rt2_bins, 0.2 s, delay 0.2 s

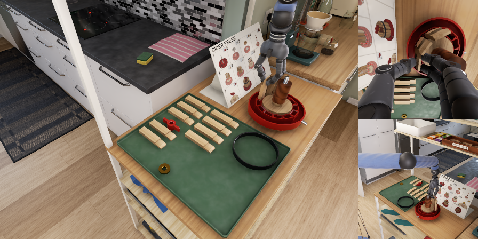R 813 -483 165, -4 -2 -100, -97 -26 4, 8, tips 0 -16 177, 15 15 178, -15 15 178. Base. Camera 295 295 736, 61 -38 -69, -53 -85 -1

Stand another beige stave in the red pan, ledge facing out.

0 128 128 128 128 128 128 234 128 128 128 128 128 128 128 128 128 128 128 128
